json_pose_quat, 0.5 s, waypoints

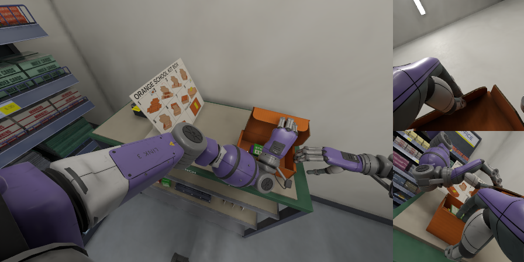R 494 -268 946, 5 54 -84, 6 84 54, 60, tips 15 9 124, 21 85 125, 4 85 125, -12 85 122. L 554 -167 1072, 97 -25 1, 1 0 -100, 0, tips 15 -40 124, 18 -52 125, 4 -53 126, -14 -53 123. Base. Head 20 46. Camera 122 28 1392, 65 24 -72, 34 -94 0
{"right": {"position": [0.494, -0.268, 0.946], "rotation": [0.013, 0.036, 0.959, 0.282], "gripper": 0.060, "thumb": [0.015, 0.009, 0.124], "index": [0.021, 0.085, 0.125], "middle": [0.004, 0.085, 0.125], "ring": [-0.012, 0.085, 0.122]}, "left": {"position": [0.554, -0.167, 1.072], "rotation": [0.436, -0.431, 0.557, -0.560], "gripper": 0.000, "thumb": [0.015, -0.040, 0.124], "index": [0.018, -0.052, 0.125], "middle": [0.004, -0.053, 0.126], "ring": [-0.014, -0.053, 0.123]}, "base": [0.000, 0.000, 0.000], "head": [0.351, 0.804]}

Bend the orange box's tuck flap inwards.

{"right": {"position": [0.493, -0.269, 0.941], "rotation": [0.009, 0.037, 0.961, 0.276], "gripper": 0.057, "middle": [0.004, 0.077, 0.125]}, "left": {"position": [0.556, -0.167, 1.062], "rotation": [0.450, -0.415, 0.542, -0.575], "thumb": [0.019, -0.069, 0.110], "index": [0.020, -0.037, 0.118], "middle": [0.005, -0.043, 0.121], "ring": [-0.012, -0.046, 0.120]}}
